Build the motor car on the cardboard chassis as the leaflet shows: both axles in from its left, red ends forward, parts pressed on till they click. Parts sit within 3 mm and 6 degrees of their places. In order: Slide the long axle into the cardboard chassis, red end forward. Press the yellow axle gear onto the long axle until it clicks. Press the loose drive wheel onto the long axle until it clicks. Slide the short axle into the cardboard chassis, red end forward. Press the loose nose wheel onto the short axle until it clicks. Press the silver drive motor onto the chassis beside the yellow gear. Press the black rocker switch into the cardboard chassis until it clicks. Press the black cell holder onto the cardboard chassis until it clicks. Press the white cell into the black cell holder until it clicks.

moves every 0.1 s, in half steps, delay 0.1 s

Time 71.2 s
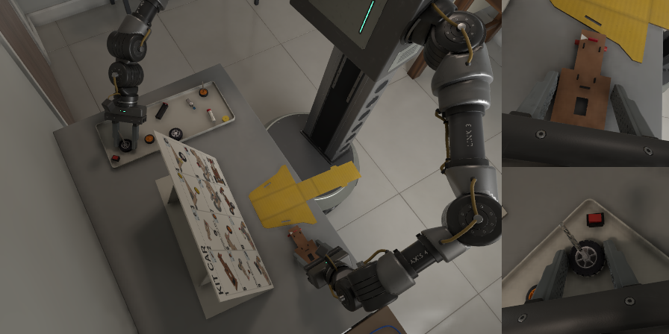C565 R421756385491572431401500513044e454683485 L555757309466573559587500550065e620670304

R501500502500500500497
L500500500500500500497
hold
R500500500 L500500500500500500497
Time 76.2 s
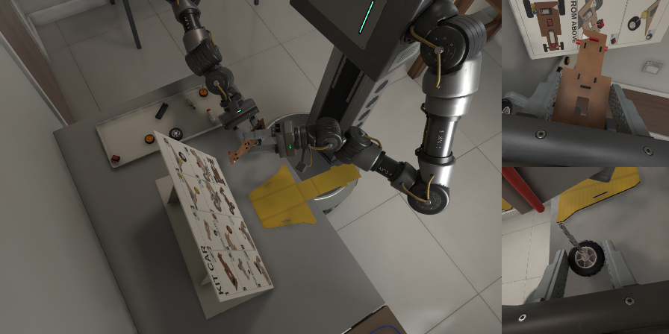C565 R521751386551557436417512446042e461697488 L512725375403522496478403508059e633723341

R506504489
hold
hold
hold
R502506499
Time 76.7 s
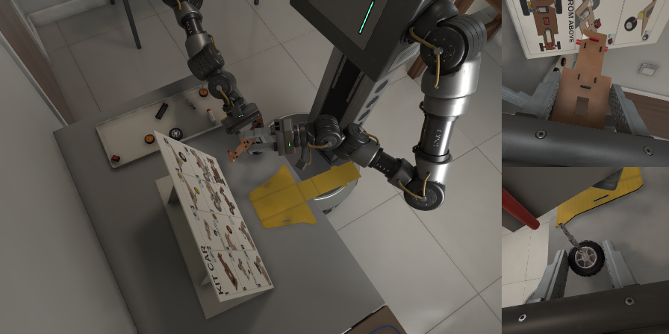C565 R522751384550557436417512446042e462699485 L512725376402520495479402508059e633726345

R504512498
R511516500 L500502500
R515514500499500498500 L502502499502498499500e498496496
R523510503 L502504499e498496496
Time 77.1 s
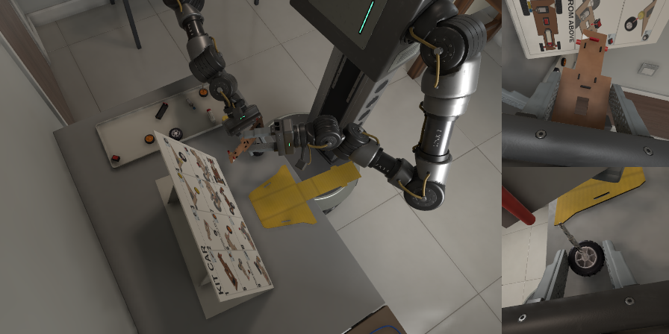C565 R523754384551557436417513446042e463700485 L511725375402520495479402508059e633726345

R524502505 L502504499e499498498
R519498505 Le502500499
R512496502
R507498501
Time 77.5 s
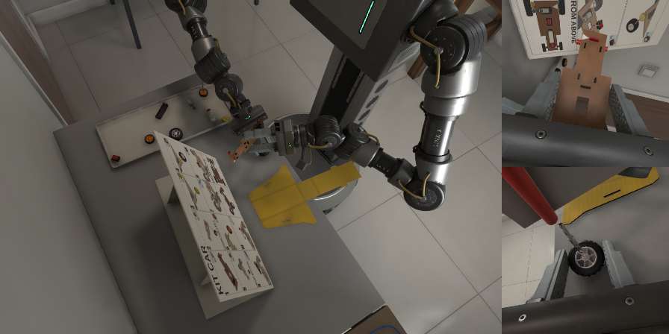C565 R527754385551557435417513446042e465702485 L512726375402521494479402507059e633725345

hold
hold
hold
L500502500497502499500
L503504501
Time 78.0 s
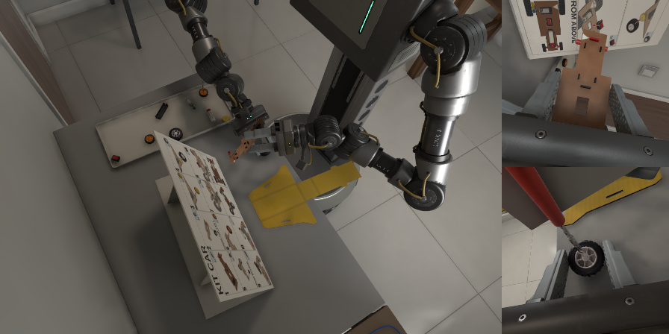C565 R528754385551557435417513446042e465702485 L512726375402521494479403507059e633725345

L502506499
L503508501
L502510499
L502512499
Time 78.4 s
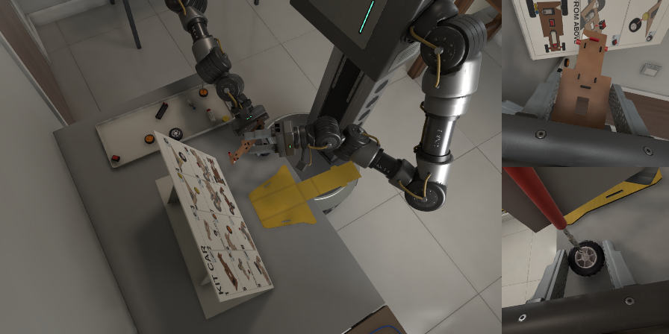C565 R528754385551557435417513446042e465702485 L512727375402521495478403508059e633725344

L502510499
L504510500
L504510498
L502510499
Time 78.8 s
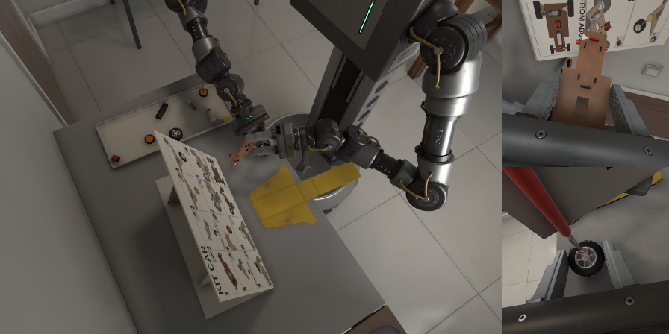C565 R528754385551557435417513446042e465702485 L513730375402521495478403509059e634725344

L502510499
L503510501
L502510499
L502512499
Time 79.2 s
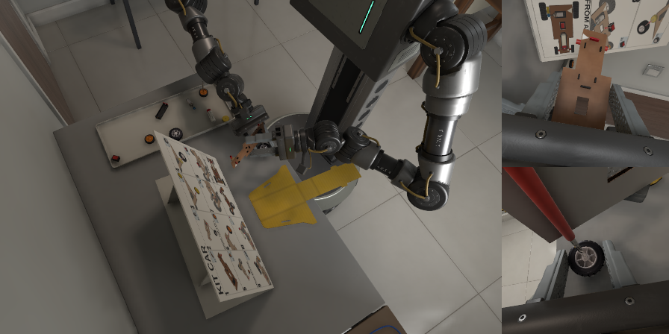C565 R528754385551557435417513446042e465702485 L513731375402521495479403508059e635725345

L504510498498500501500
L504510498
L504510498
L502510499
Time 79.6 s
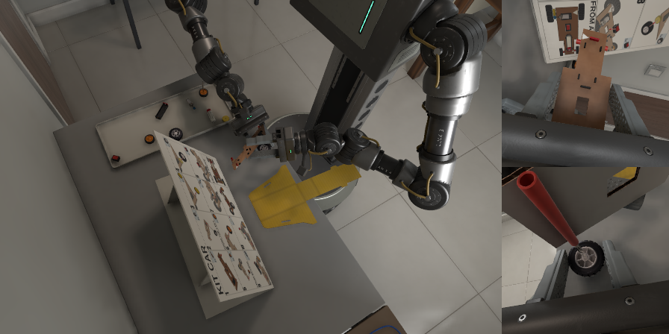C565 R528754385551557435417513446042e465702485 L514734375402521495479403509059e636725345

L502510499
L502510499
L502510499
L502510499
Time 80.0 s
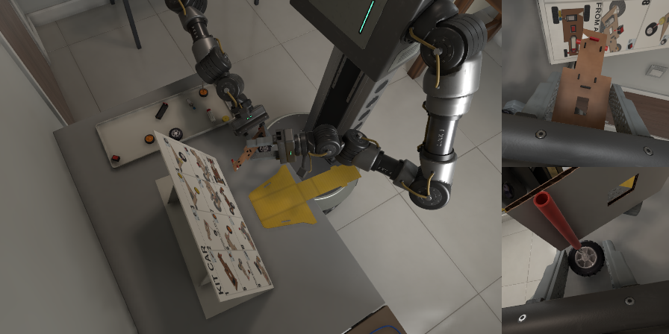C565 R528754385551557435417513446042e465702485 L514736374402521495479403509059e637725345

L502510499
L504510498
L504510498
L503512501
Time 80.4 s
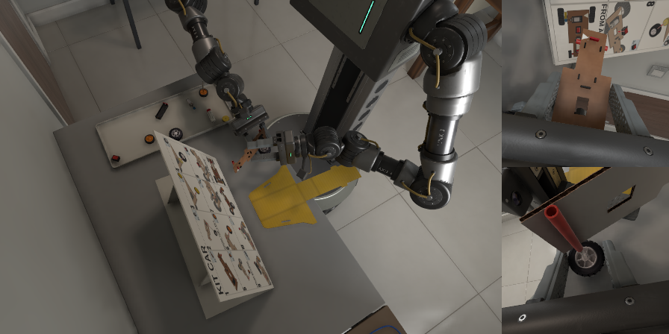C565 R528754385551557435417513446042e465702485 L515738374402521495479403509059e637725346

L503512501
L502510499
L504510498
L502510499
